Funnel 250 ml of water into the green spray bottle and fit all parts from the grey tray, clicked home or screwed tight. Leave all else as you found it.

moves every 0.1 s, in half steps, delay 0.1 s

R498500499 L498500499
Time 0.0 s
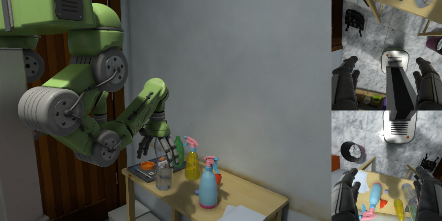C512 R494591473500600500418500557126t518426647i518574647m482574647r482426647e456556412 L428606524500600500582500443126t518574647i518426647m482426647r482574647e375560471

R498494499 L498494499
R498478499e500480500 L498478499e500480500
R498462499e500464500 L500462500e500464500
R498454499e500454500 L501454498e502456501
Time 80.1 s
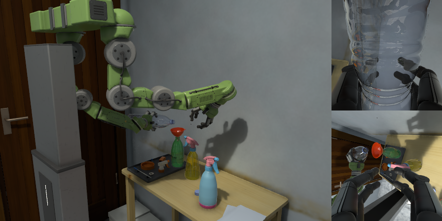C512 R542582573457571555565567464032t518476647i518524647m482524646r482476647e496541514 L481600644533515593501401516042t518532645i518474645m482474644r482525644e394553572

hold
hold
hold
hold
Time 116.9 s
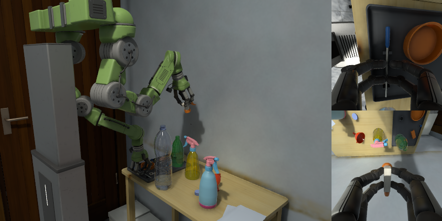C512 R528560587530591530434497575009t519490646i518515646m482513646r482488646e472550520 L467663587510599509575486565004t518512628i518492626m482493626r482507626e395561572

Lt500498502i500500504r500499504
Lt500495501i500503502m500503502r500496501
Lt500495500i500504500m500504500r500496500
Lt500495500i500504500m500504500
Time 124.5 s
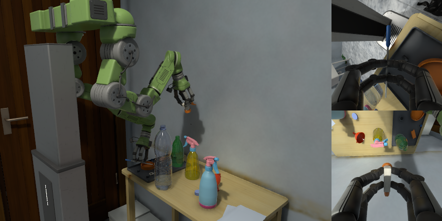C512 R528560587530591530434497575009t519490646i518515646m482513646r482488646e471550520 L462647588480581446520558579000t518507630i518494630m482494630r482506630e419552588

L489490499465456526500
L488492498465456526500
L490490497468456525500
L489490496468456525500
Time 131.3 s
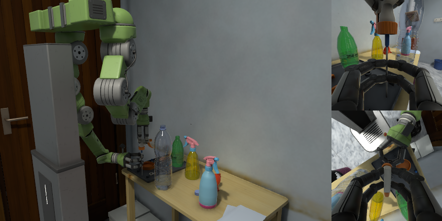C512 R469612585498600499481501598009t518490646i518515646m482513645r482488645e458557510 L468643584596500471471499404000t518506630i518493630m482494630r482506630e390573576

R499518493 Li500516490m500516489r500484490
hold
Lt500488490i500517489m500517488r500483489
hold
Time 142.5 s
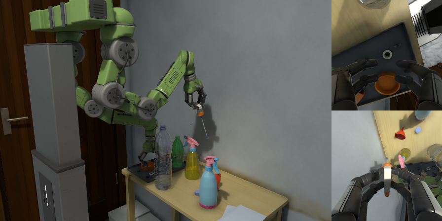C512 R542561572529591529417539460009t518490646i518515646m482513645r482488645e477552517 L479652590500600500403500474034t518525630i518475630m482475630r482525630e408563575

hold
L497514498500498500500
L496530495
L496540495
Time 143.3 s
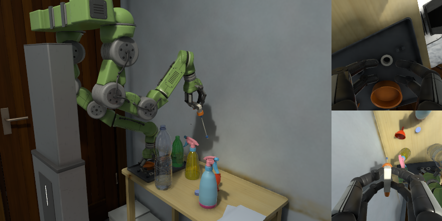C512 R542560572529591529417539461009t518490646i518515646m482513645r482488645e477552517 L479662590499600500404499473034t518525630i518475630m482475630r482525630e411565575

L497512498
L498506499
hold
hold
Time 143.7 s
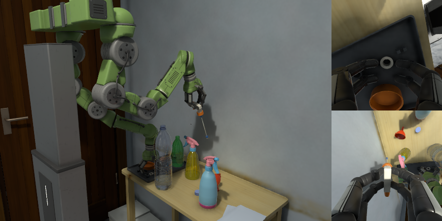C512 R541560572529591529417539461009t518490646i518515646m482513645r482488645e477552517 L479665590500600500404500473034t518525630i518475630m482475630r482525630e412566576

hold
hold
hold
hold
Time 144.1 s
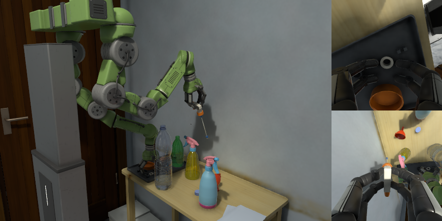C512 R541560572529591529417539461009t518490646i518515646m482513645r482488645e477552517 L479665590500600500404500473034t518525630i518475630m482475630r482525630e412566576

L498500499
hold
hold
hold
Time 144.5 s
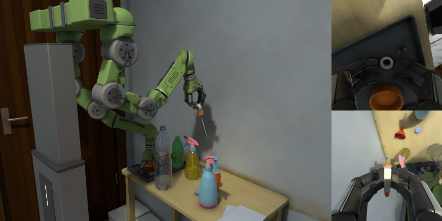C512 R541560572529591529417539461009t518490646i518515646m482513645r482488645e477552517 L479665590500600500404500473034t518525630i518475630m482475630r482525630e412566576

hold
hold
hold
hold
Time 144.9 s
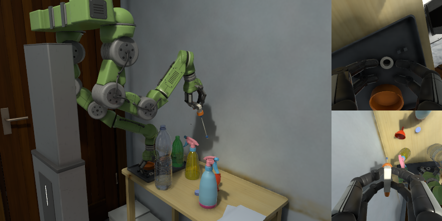C512 R541560572529591529417539461009t518490646i518515646m482513645r482488645e477552517 L479665590500600500404500473034t518525630i518475630m482475630r482525630e412566576

L498500499
hold
hold
hold
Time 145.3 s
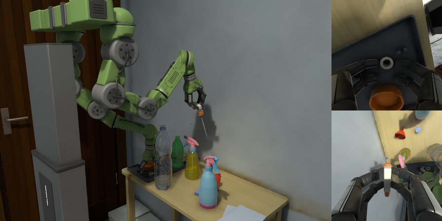C512 R541560572529591529417539461009t518490646i518515646m482513645r482488645e477552517 L479665589500600500404500473034t518525630i518475630m482475630r482525630e412566576

hold
hold
L497500501
hold
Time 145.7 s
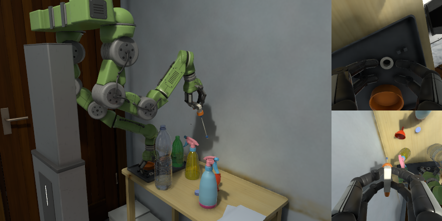C512 R541560572529591529417539461009t518490646i518515646m482513645r482488645e477552517 L479665589500600500404500473034t518525630i518475630m482475630r482525630e412566576

hold
hold
Lt500494500i500505500m500505500r500495500
hold
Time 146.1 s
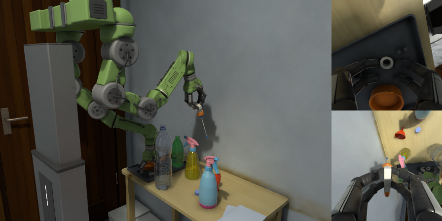C512 R541560572529591529417539461009t518490646i518515646m482513645r482488645e477552517 L478665590500600500404500473033t518525630i518475630m482475630r482525630e412566576

Li500505500m500505500r500495500
Li500505500m500505500r500495500
Lt500503500i500501500m500501500r500499500
Lt500501499i500503498m500503499r500498499
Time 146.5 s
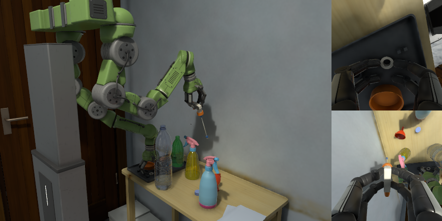C512 R541560572529591529417539461009t518490646i518515646m482513645r482488645e477552517 L478665590500600500404500473024t518520631i518480631m482481630r482519630e412566576

Lt500498498i500504497m500503498r500497498
Lt500496499i500506498m500505498r500495498
L498498499
Lt500496499
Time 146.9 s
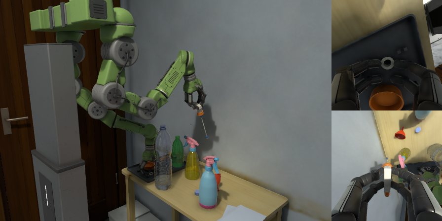C512 R541560572529591529417539461009t518490646i518515646m482513645r482488645e477552517 L478665590500600500404500473023t518520630i518482630m482485629r482515629e412566576

Li500506499m500502500r500498500
hold
Li500506498
L498496499
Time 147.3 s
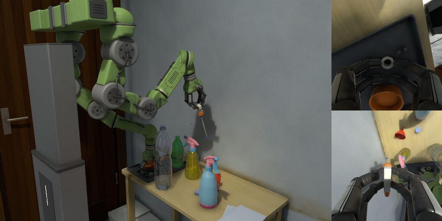C512 R541560572529591529417539461009t518490646i518515646m482513645r482488645e477552517 L478665590500600500404500473022t518520630i518482631m482487628r482513628e412566576

L498488499
L498478499
L497470501t500495499i500506498m500502500r500498500
L500452504499498497500
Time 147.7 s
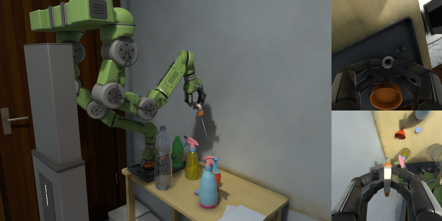C512 R542560572529591529417539461009t518490646i518515646m482513645r482488645e477552517 L479662589500600500404500473020t518519630i518484630m482488628r482513628e411566575

L503436511501494494500
L511424522501486489500t500496498i500504499m500499500r500501500
L520416538501476482500t500497498i500503499m500498501r500502501
L527414554499470486500m500497501r500503501
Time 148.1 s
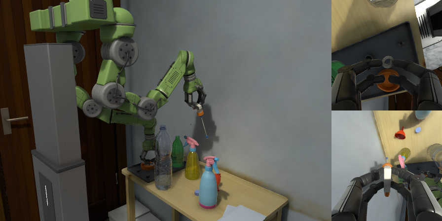C512 R541560572529591529417539461009t518490646i518515646m482513645r482488645e477552517 L481648593506600501406506466019t518519631i518484630m482489629r482512628e406563575

L534418562499468497500i500502499
L542420569498466508500t500498499i500502500m500498501r500502501
L548426570496466516500
L554428567496466516500i500502500
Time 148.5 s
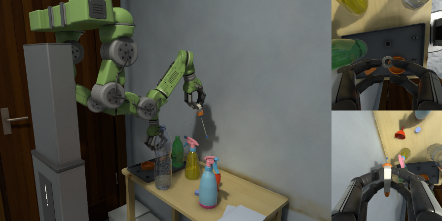C512 R541560572529591529417539461009t518490646i518515646m482513645r482488645e477552517 L488631606507600501417506445020t518519631i518483631m482486630r482514629e410558579

L560430561498466512500
L566434550498466508500m500499500
L572440540501468503500i500502499
L564452529502472497500r500501500
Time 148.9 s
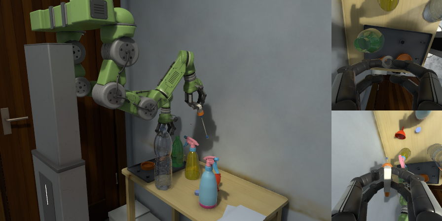C512 R542561572529591529417539461009t518490646i518515646m482513645r482488645e477552517 L502617619498600499433498426020t518519631i518483631m482485630r482515630e430546588

L549464518502478497500
L528478511502488497500
L511488504i500503499m500501500r500499500
L500498500501498498500
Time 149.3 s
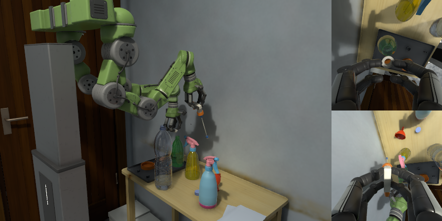C512 R542561572529591529417539461009t518490646i518515646m482513645r482488645e477552517 L511611623500600500443500418020t518519631i518483631m482485630r482515630e440538593

Lt500497499i500504499m500502500
hold
L499502497495502504500t500498499i500503499m500500499
Re502498501 L506506494485502510500m500499500e540480522
